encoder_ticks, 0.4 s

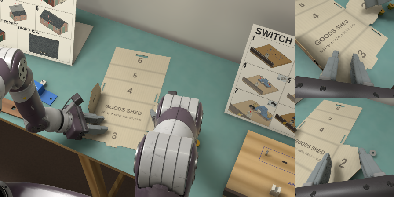R joints -5 43 66 57 148 40 3, 549 -71 919, 67 40 -63, 56 -82 7, 61. L joints 11 59 46 76 116 51 -2, 468 111 880, 47 -62 -63, -80 -60 -1, 29. Torso joints 862. Base. Camera -140 -263 2082, 52 18 -84, 30 -95 -3
1990,2539,2804,2700,3732,2500,2087,61,2177,2718,2573,2911,3373,2630,2031,29,862,0,0,2048

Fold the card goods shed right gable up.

2041,2603,2731,2703,3566,2513,2255,59,2170,2730,2573,2902,3381,2615,2029,29,861,0,0,2048
